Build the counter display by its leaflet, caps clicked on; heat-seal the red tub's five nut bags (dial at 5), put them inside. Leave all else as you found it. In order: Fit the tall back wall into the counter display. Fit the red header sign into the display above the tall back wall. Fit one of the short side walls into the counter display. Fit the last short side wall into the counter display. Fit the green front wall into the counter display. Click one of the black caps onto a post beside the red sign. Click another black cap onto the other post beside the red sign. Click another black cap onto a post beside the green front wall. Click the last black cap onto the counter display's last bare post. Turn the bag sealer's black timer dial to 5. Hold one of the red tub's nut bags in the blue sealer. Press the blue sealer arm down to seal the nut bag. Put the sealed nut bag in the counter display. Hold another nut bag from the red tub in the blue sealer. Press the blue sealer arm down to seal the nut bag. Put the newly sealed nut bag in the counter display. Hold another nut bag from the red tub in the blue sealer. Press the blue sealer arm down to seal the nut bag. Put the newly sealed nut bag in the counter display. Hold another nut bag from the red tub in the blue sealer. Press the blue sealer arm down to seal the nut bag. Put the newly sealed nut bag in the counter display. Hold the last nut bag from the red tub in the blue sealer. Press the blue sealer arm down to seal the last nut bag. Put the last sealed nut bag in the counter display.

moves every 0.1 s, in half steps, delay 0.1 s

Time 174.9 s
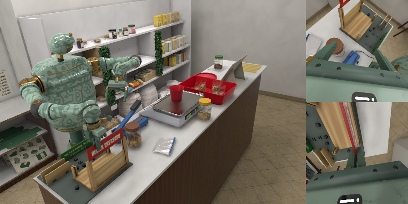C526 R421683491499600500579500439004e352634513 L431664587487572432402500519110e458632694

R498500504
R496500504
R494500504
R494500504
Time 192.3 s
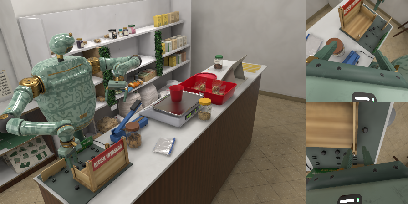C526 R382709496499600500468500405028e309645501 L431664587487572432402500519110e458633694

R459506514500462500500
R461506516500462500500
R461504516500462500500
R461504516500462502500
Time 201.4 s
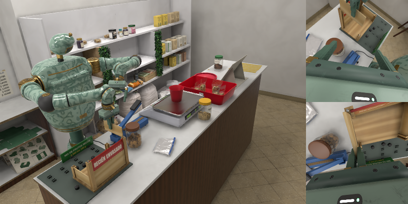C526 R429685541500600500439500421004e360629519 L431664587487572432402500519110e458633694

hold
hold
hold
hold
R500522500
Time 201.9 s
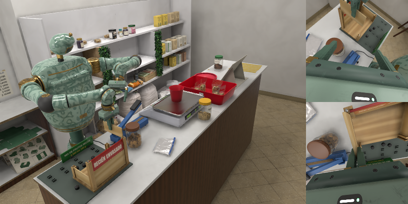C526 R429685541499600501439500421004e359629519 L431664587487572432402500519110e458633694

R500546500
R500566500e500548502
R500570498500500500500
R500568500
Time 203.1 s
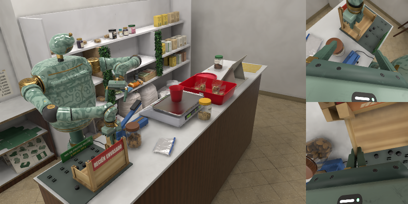C526 R429710540499600501440500420004e360645521 L431664587487572432402500519110e458633694

R500502502500502500500
R502502502500504500500
R502502502500506498500
R502502502
R502500502500504500500
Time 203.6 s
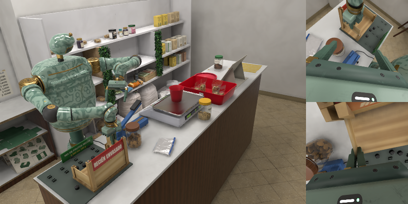C526 R430710541499600501438500422004e360645521 L431664587487572432402500519110e458633694

R502502502
hold
R500506500500498500500
R498508498500496500500
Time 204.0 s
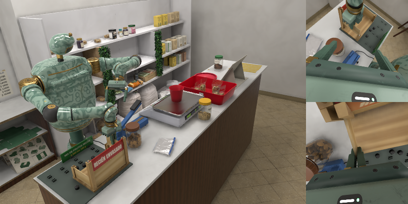C526 R430711541499600501438500422004e361646522 L431664587487572432402500519110e458633694

hold
hold
hold
hold
R500524500
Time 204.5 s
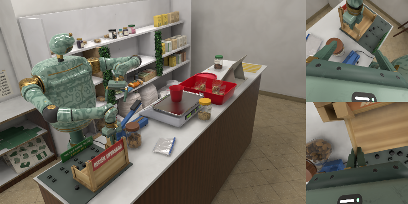C526 R429712540499600501439500421004e360646522 L431664587487572432402500519110e458633694

R498550500
R498562500
R498556500
R498542500
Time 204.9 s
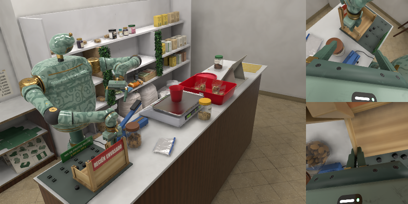C526 R429721540499600501439500421004e360652524 L431664587487572432402500519110e458633694

R498528500
R498514500
R498506500
hold
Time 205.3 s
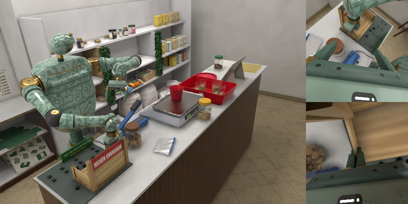C526 R429726541499600501439500421004e361655525 L431664587487572432402500519110e458633694

hold
R498502500500500500524
hold
hold
hold
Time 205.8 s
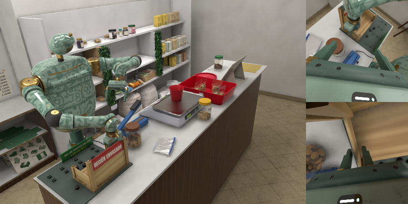C526 R429727540499600501439500421028e360655525 L431664587487572432402500519110e458633694

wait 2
R500482500
R500454500
R492438502500494500500
R480438503500486500500
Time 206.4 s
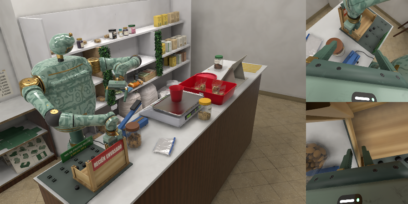C526 R429721540499600501439500421028e360651522 L431664587487572432402500519110e458633694

R464454504500478500500
R450476505500468500500
R442490507500462500500
R440496507500462502500
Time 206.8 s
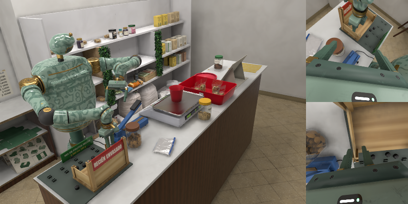C526 R419713541500600500458500409028e352648515 L431664587487572432402500519110e458633694

R438496506500462502500
R438498506500462502500
R440498507500462502500
R440498507500460502500
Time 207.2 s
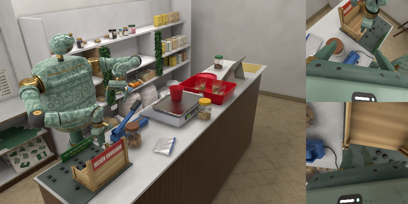C526 R408712542500600500481500402028e342648510 L431664587487572432402500519110e458633694

R438496506500460502500
R438496506502462502500
R440496507502462500500
R439498509500460500500
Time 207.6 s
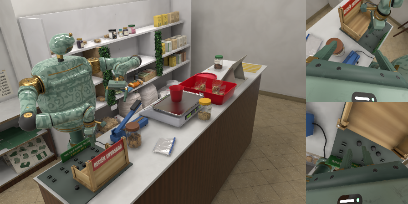C526 R396711543500600500509500400028e332648506 L431664587487572432402500519110e458633694

R439498509500462502500
R440496507500462502500
R440496507500462502500
R440496507500462502500
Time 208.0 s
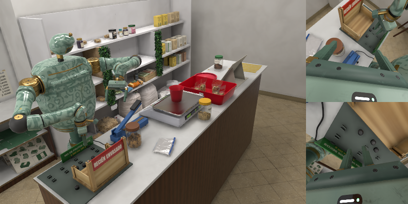C526 R383710545500600500537500407028e322648503 L431664587487572432402500519110e458633694

R440496507500462500500
R440496507500462500500
R442498507500462502500
R446500505500462502500
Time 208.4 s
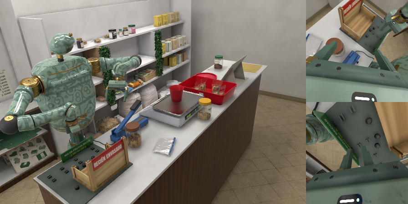C526 R370709546500600500562500421028e311647502 L431664587487572432402500519110e458633694

R450506505500466500500
R454518505500472500500
R466532504500482502500
R482546501500492502500
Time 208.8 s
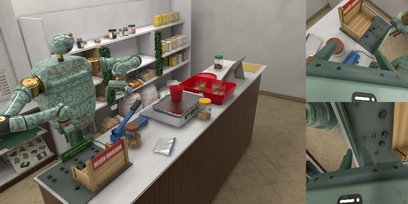C526 R360712547500600500578500438028e303649502 L431664587487572432402500519110e458633694

R496540500
R500520500
hold
hold
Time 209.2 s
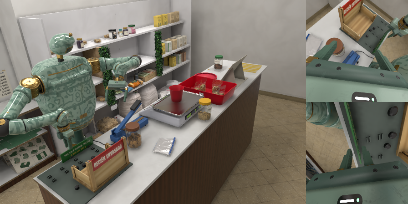C526 R359719547500600500579500439028e302652503 L431664587487572432402500519110e458633694

hold
hold
R500524500
R500548500
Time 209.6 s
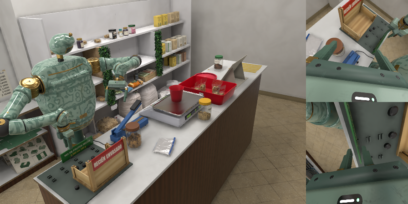C526 R359722547500600500579500439028e302653503 L431664587487572432402500519110e458633694

R498558500
R498550500
R498528500
hold
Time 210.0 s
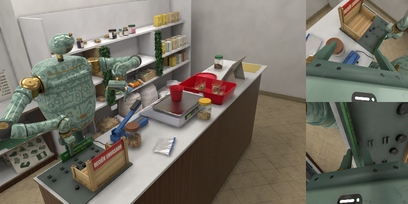C526 R359730547500600500579501439028e302658505 L431664587487572432402500519110e458633694

R500500500
R500500500498500500472
hold
hold
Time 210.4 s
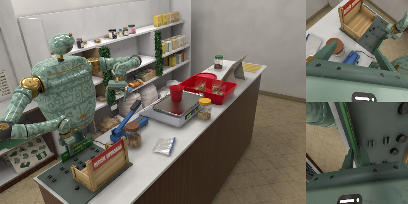C526 R359730547500600499579500439004e302658505 L431664587487572432402500519110e458633694

hold
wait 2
R500476500
R504452496
R521440481
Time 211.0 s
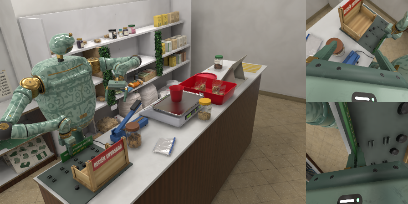C526 R359727547500600499579500439004e302655504 L431664587487572432402500519110e458633694

R538440464502500500500
R551440451
R557438445
R559438443
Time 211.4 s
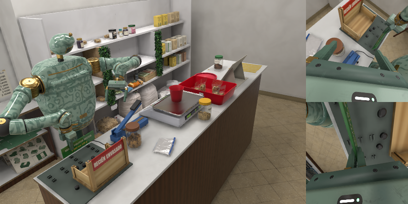C526 R368715539500600500579500439004e306648502 L431664587487572432402500519110e458633694

R559440441
R562452435
R564468432
R558486435
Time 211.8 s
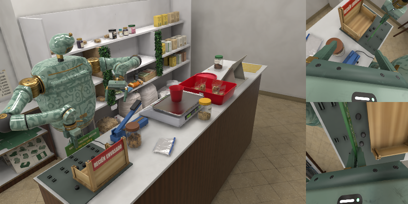C526 R381704526500600501579501439004e313643501 L431664587487572432402500519110e458633694

R545502447
R526518465
R511526485
R502520498
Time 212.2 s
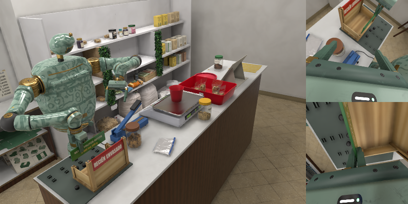C526 R389705516500600500579501439004e318645502 L431664587487572432402500519110e458633694

hold
hold
hold
R500510498
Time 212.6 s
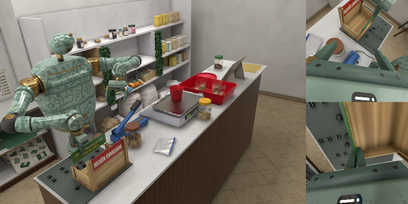C526 R389707516500600500579500439004e318646502 L431664587487572432402500519110e458633694

R500520496
R502518498
R500512500
R500506500498500500500
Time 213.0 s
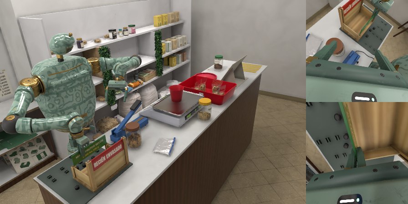C526 R390710515500600500579500439004e318648502 L431664587487572432402500519110e458633694

hold
R498500502
R498500504
R496500504
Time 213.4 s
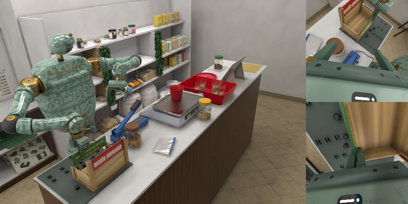C526 R389711516500600499579500439004e318648503 L431664587487572432402500519110e458633694

R496500504
R496500504
R496502504
R496502504502500502500
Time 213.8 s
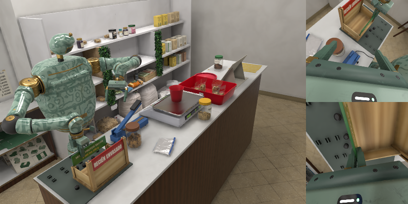C526 R389711516501600499579499439004e317648502 L431664587487572432402500519110e458633694

R496504504
R498506502
R500508500
R500506500
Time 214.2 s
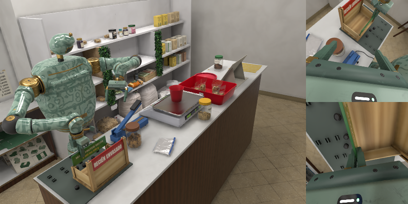C526 R389712516500600499579500439004e318648503 L431664587487572432402500519110e458633694

hold
hold
R500524500
R500550500
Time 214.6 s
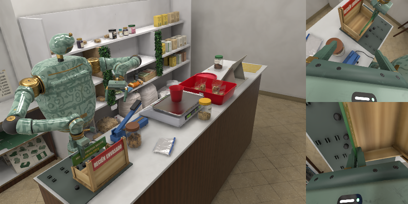C526 R389714516499600500579500439004e318649503 L431664587487572432402500519110e458633694

R500560500
R500554500
R498542500
R498528500
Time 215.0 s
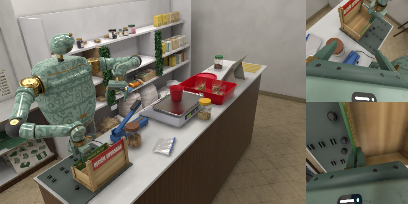C526 R389725516499600500579501439004e319655505 L431664587487572432402500519110e458633694

R500514500
hold
hold
hold
R500500502500500500524
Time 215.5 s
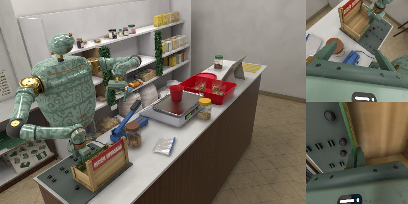C526 R389727516499600500579500439004e319656505 L431664587487572432402500519110e458633694

hold
hold
hold
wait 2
R500486500
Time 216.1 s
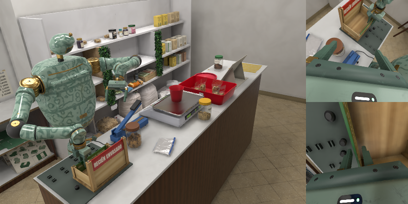C526 R389727516499600500579500439028e319656505 L431664587487572432402500519110e458633694

R500464500
R500440500
R498422500
R498422500
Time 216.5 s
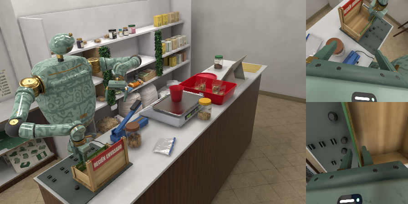C526 R389716516500600500579500439028e318651503 L431664587487572432402500519110e458633694

R500438502
R500462500
R500484500
hold
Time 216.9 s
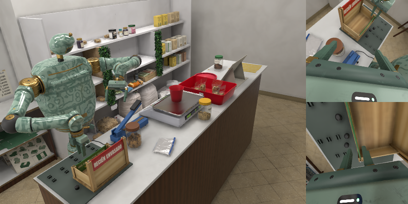C526 R389707516500600500579500439028e318646502 L431664587487572432402500519110e458633694

hold
hold
B504500500
B510500500
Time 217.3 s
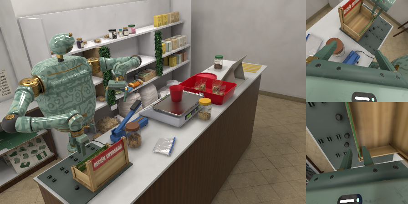C526 R389707516499600500579500439028e319646502 L431664587487572432402500519110e459633693

B515500500
B515500500
B511500500
hold
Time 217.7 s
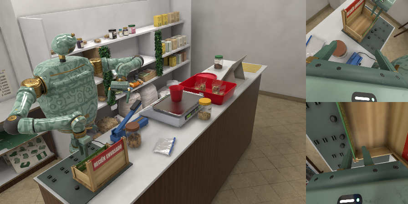C526 R395708511499600500579501439028e323646498 L437665583486572432402499519110e463633690

hold
hold
hold
hold
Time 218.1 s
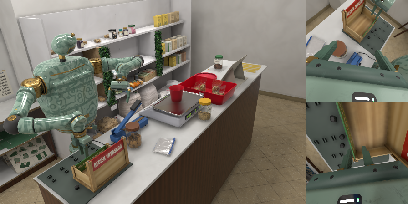C526 R394707512499600500579500439028e323646498 L436664583487572432402500519110e463633690

R498502504500508500500
R491502510500518500500
R489504515500528500500
R491506516500534500500
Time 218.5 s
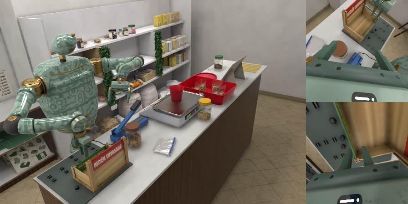C526 R393708514499600500571500430028e323646498 L436664583487572432402500519110e463633690

R491510518500534498500
R489510517500534498500
R487510519500536500500
R489508517500536500500
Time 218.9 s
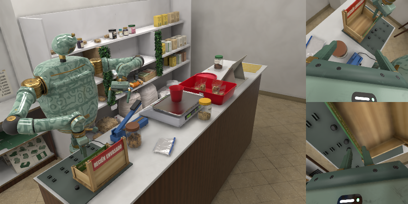C526 R391710517500600500551500414028e321646498 L436664583487572432402500519110e463633690

R489508517500534500500
R489510517502534500500
R489510515502536500500
R489510513500536500500
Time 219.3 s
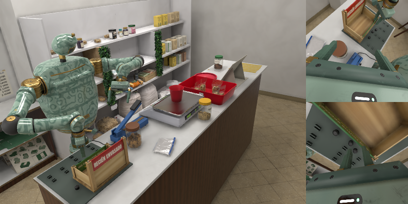C526 R389712521499600500527500404028e320646498 L436664583487572432402500519110e463633690

R491510514500534500500
R491510514500534498500
R491508514500536498500
R491512514500534500500
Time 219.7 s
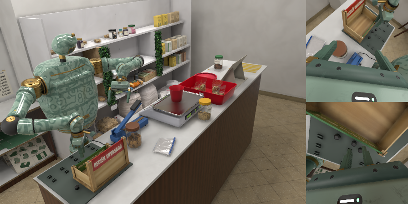C526 R387715524500600500498500400028e319647498 L436664583487572432402500519110e463633690

R491526516500526500500
R489540517500518500500
R491544512
R496542504
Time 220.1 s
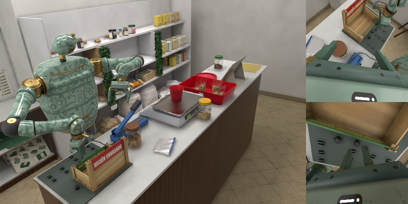C526 R385722526500600500487500401028e319650499 L436664583487572432402500519110e463633690

R500528500
R500510502
hold
hold
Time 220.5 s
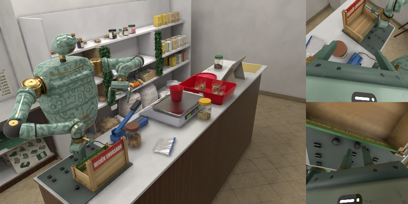C526 R385725526500600500487500401028e320652499 L436664583487572432402500519110e463633690

hold
hold
R498516498500500500507
R498534498500500500509
R498540498
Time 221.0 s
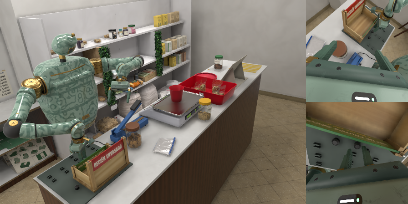C526 R385728526500600500487500401037e320654500 L436664583487572432402500519110e463633690

R500536498
R500530500
R500526502
R500516500
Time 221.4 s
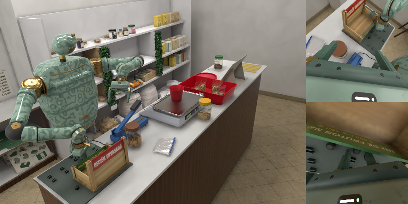C526 R385735526500600500487500401037e320657501 L436664583487572432402500519110e463633690

hold
hold
R498498500500500500463
hold
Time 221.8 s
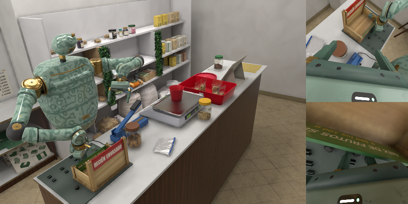C526 R385737526500600500487500401037e320658501 L436664583487572432402500519110e463633690

hold
hold
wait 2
R500472502
R500442502
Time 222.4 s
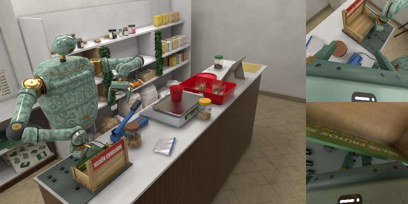C526 R385736526500600500487500401022e320657501 L436664583487572432402500519110e463633690

R502418500
R504406500
R518402501
R536406500
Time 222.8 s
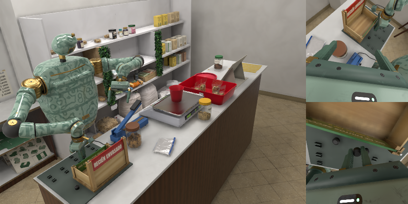C526 R386718526500600500487500401022e320648498 L436664583487572432402500519110e463633690

R560420501
R578436502
R590450503
R594454501
